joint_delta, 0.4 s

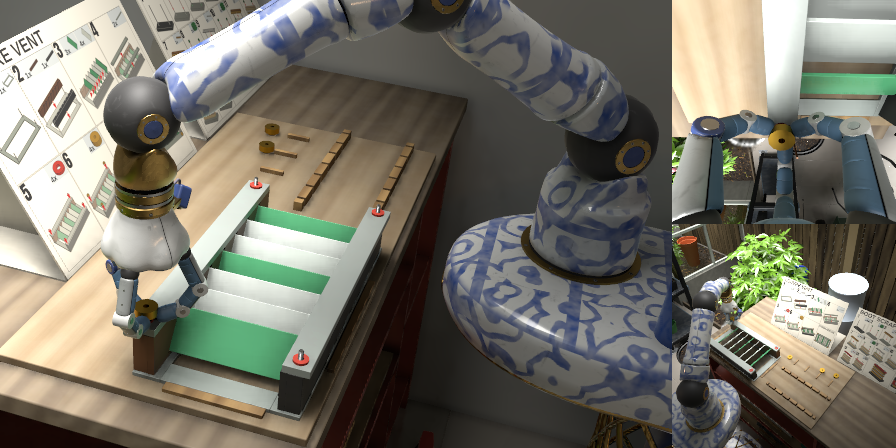R joints -32 50 11 68 -9 63 -108, 520 358 82, 0 0 -100, -88 48 0, 19, tips 0 -20 132, 14 9 132, -13 9 132. Torso joints 535. Camera 147 1092 707, 19 -84 -51, -96 -28 9

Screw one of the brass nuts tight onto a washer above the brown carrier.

R443498396495589501971485t500509495i489494493m510491492
